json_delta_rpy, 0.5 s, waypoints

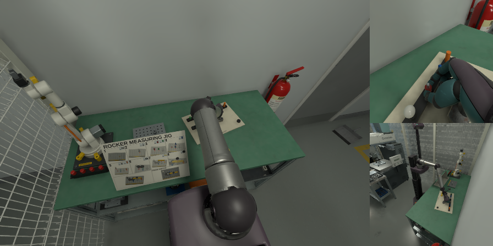R 759 -222 44, 51 24 -83, 44 -90 1, 3, tips 15 32 124, 16 58 125, 7 44 70, -9 40 61, -21 40 55. Base. Head -11 53. Camera 17 138 927, 59 -12 -80, -20 -98 0

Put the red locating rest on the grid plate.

{"arm": {"position": {"x": 2.3, "y": 41.2, "z": 55.1}, "rotation": {"roll": -0.1, "pitch": 0.0, "yaw": 6.4}, "grip": 0.00, "thumb": {"thumb_x": 1.6, "thumb_y": 11.7, "thumb_z": -3.5}, "index": {"index_x": 1.5, "index_y": -10.1, "index_z": -3.3}, "middle": {"middle_x": 0.0, "middle_y": 0.1, "middle_z": -5.2}, "ring": {"ring_x": -0.5, "ring_y": 0.4, "ring_z": -4.2}, "little": {"little_x": 0.0, "little_y": 0.2, "little_z": -2.5}}, "base": {"forward": 0.0, "left": -0.1, "turn_left": 0.0}}
